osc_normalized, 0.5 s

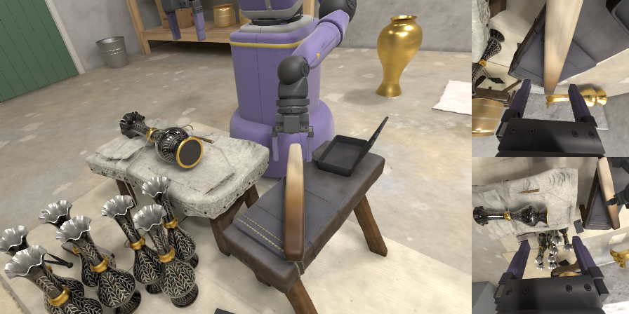R 432 30 589, 0 0 -100, 0 100 0, 68. L 443 286 345, 39 18 -91, -40 92 1, 60. Camera 880 514 699, -61 -55 -57, -59 80 -13

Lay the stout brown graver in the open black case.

[0.000, 0.000, 0.000, 0.000, 0.000, 0.000, -1.00, -0.073, -0.302, 0.046, 0.030, 0.001, -0.523, -0.77]
